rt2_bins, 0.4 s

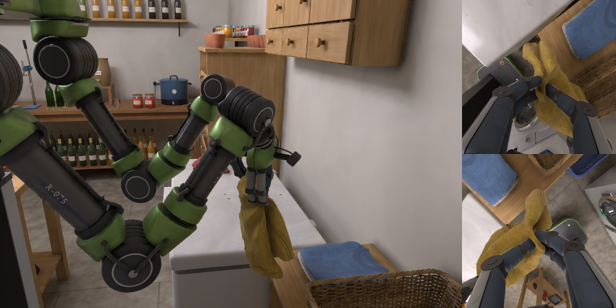R 546 -68 1145, 5 7 -100, -56 -83 -8, 0, tips 0 -12 144, 12 2 147, -12 5 147. L 539 67 1148, 7 -6 -100, 77 -63 9, 1, tips 0 14 146, 12 -4 148, -12 -5 147. Base. Camera 376 -730 1484, 14 94 -32, 99 -14 1

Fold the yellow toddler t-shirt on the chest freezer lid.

0 128 126 128 129 128 128 255 128 128 128 128 128 128 128 128 128 128 126 128 129 128 128 255 128 128 128 128 128 128 128 128 128 126 151 128
